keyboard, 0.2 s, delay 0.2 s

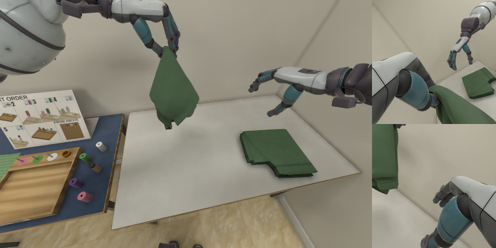R 283 288 365, -19 94 28, -40 -33 85, 90, tips 22 3 153, 30 113 155, 6 114 154. L -49 151 422, 41 90 11, -88 43 -21, 0, tips 21 -45 154, 25 -64 155, 6 -62 154. Base. Camera 661, 0 76 65, 100 0 0

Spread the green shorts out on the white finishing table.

R> a6 f11 s1 i2 q2 j1 L> a5 r2 e6
